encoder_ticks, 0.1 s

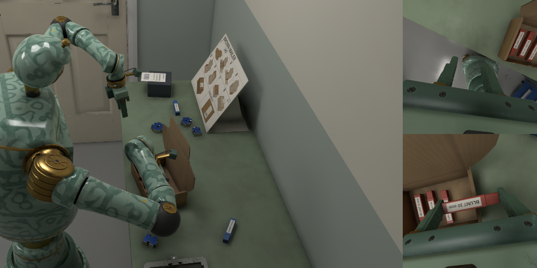R joints 74 33 -87 125 80 -116 128, 442 -101 109, 47 -2 -88, -2 -100 1, 99. L joints 113 62 -104 133 119 -99 101, 385 241 207, 14 0 -99, 0 -100 0, 46. Torso joints 335. Base. Camera 18 -1159 1245, 35 70 -62, 92 -40 8
2894,2420,1058,3466,2953,733,3509,99,3333,2749,868,3564,3398,921,3203,46,335,0,0,2048

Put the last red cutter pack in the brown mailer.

2900,2316,1044,3400,2965,705,3556,95,3332,2749,868,3564,3398,922,3202,46,335,0,0,2048
